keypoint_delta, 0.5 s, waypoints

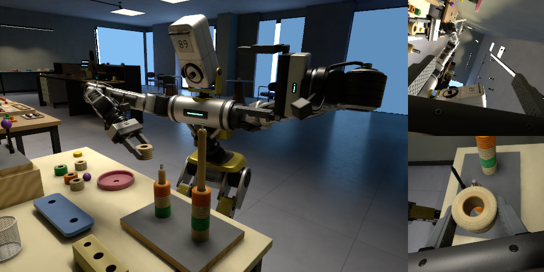R -193 286 784, 70 64 -32, -42 1 -91, 54. L 81 34 522, -86 -2 51, -5 -99 -13, 110. Base. Camera 533, 1 28 96, 100 -2 0

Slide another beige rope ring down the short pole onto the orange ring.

R559507475495500487502498506 L500500500 B500500500
